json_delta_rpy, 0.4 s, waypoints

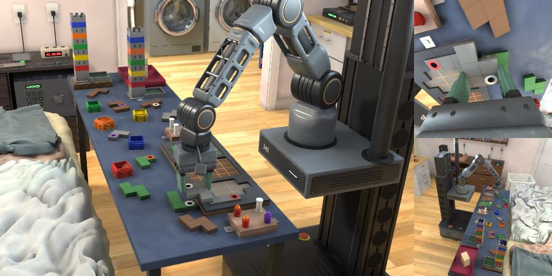R 481 151 60, 0 1 -100, 100 -2 0, 55. Base. Camera 856 1206 707, -33 -85 -42, -94 34 3

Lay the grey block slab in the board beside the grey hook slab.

{"arm": {"position": {"x": -50.6, "y": -45.1, "z": -9.4}, "rotation": {"roll": -0.3, "pitch": 0.2, "yaw": 1.3}, "grip": 0.48}}
